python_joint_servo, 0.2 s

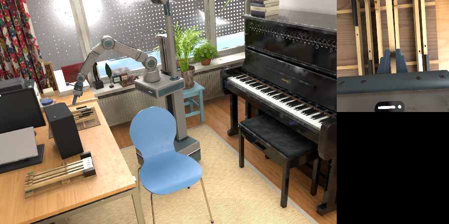R joints 17 48 -1 90 9 13 -10, 706 -209 141, 46 -13 -88, -27 -96 0, 10. Torso joints 542. Base. Camera 1319 2065 1039, -50 -75 -44, -79 60 -12
arm.servo_j([0.303, 0.845, -0.024, 1.563, 0.152, 0.235, -0.183])
arm.gripper.move(0.010)
torso.move(0.542)
base.move(0.000, 0.000, 0.000)

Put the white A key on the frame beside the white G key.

arm.servo_j([0.220, 0.733, -0.041, 1.709, 0.150, 0.210, -0.152])
arm.gripper.move(0.001)
